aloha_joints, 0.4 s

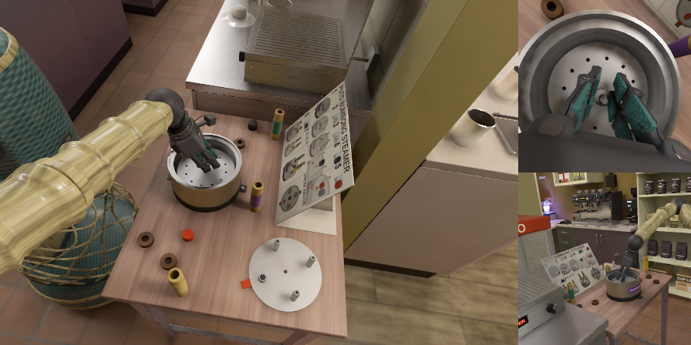R joints 129 39 61 129 90 62 71, 622 -54 106, 37 11 -92, 29 -96 0, 21. Torso joints 460. Camera 710 -580 756, 7 61 -79, 100 1 10
[2.254, 0.676, 1.071, 2.248, 1.568, 1.074, 1.236, 0.19, 0.460]

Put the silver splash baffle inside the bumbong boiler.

[2.246, 0.674, 1.063, 2.253, 1.551, 1.066, 1.247, 0.14, 0.460]
